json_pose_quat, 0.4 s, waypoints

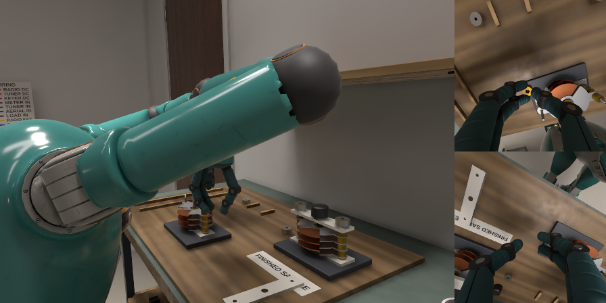R 341 -125 127, 0 1 -100, -49 87 0, 23, tips 0 -21 145, 12 19 146, -12 20 147. L 423 84 123, 2 2 -100, -38 -93 -2, 2, tips 0 10 145, 12 -12 148, -12 -7 146. Base. Camera 40 -736 346, 47 87 -15, 87 -48 -4
{"right": {"position": [0.341, -0.125, 0.127], "rotation": [0.001, -0.256, 0.967, 0.002], "gripper": 0.023, "thumb": [0.000, -0.021, 0.145], "index": [0.012, 0.019, 0.146], "middle": [-0.012, 0.020, 0.147]}, "left": {"position": [0.423, 0.084, 0.123], "rotation": [0.010, -0.981, 0.193, -0.008], "gripper": 0.002, "thumb": [0.000, 0.010, 0.145], "index": [0.012, -0.012, 0.148], "middle": [-0.012, -0.007, 0.146]}, "base": [0.000, 0.000, 0.000]}

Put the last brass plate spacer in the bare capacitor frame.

{"right": {"position": [0.341, -0.124, 0.127], "thumb": [0.000, -0.020, 0.145], "index": [0.012, 0.020, 0.147]}, "left": {"position": [0.355, 0.081, 0.145], "rotation": [0.015, -0.978, 0.209, -0.007], "gripper": 0.000, "thumb": [0.000, 0.001, 0.142], "index": [0.012, -0.003, 0.144], "middle": [-0.012, -0.003, 0.144]}}
